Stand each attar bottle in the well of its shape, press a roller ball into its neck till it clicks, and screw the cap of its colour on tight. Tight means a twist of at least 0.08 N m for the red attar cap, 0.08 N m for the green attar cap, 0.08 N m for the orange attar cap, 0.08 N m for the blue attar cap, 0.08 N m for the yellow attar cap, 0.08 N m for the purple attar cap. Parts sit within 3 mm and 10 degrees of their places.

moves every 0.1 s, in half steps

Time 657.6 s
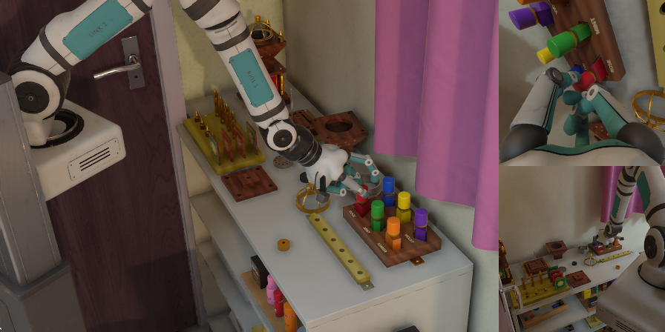C533 R541754607568573509466521592020t500483647i478507587m491486611r490518649l461487646e455616599

R497498503500534500500
R496500505500538500500
R496500505500538500500
R495500503498532499500
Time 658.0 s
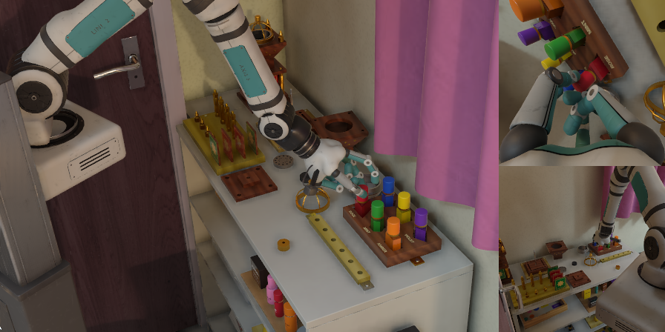C533 R541754608568573492491520598020t500482648i478507587m491486611r493517648l461487646e454617606

R496500501498522499500
hold
R499502497500504500500
hold
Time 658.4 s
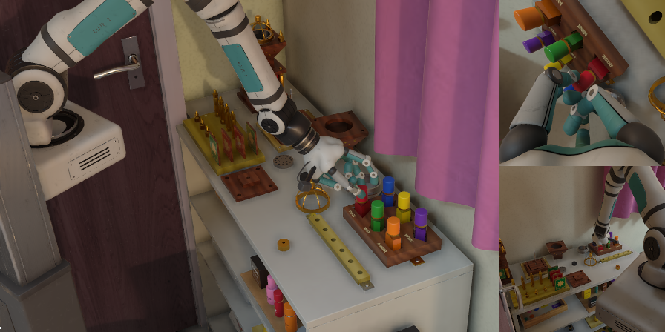C533 R541754608567573485500521598020t500482648i478507587m491486611r493517647l461487646e454617609

hold
Rt500490500r495506500
Rt500488497r495507500
Rt500487496r495508499
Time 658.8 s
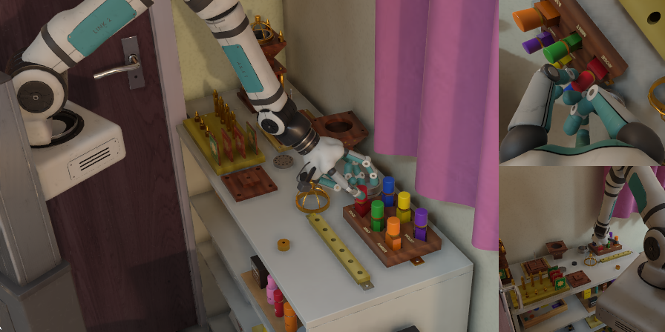C533 R540755608566573484500521598026t500475647i478507587m491486611r491520647l461487646e454618609

Rt500491499r496506500
Rt500499501r497501500
R498496499t500504502r497498500
Rt500505501r498497500
